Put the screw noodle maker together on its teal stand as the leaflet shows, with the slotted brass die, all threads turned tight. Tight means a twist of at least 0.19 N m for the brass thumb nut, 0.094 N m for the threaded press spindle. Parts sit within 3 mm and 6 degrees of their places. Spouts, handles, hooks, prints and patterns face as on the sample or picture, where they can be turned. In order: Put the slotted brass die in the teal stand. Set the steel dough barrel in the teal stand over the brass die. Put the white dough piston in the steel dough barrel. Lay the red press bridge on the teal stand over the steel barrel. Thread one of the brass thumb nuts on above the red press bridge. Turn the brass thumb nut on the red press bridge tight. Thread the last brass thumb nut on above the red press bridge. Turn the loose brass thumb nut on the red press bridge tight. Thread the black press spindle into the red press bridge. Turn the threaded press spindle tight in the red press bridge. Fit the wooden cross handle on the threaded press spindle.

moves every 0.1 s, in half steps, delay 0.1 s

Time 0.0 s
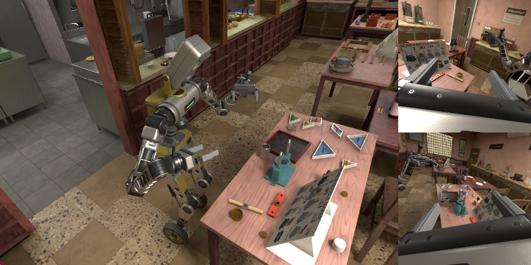C537 R502652426585507552550460423110e418703425 L553655526488507401401500512110e529713602

hold
B497500494
B491500480
B483501462
R494500499 L496498499 B477501449
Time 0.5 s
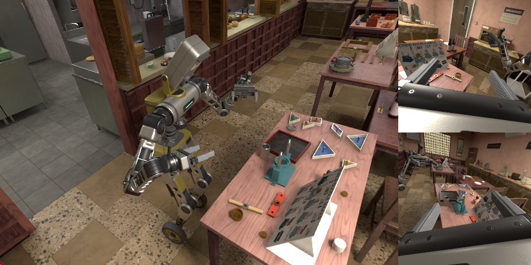C537 R493652425588507547546460421110e409703429 L549655522482507402402500518110e529713599

B475501444
B476501447
B481501459
B490500477
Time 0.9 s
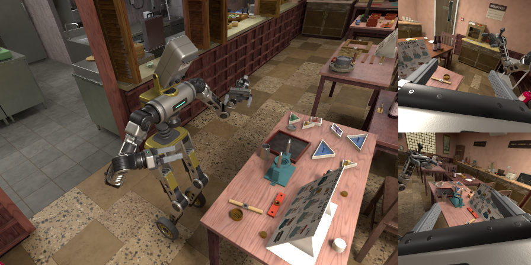C537 R466652425594507533533460414110e384703443 L537654513467507406406500533110e530713591

R504500501
R506500499 L504502499
hold
hold
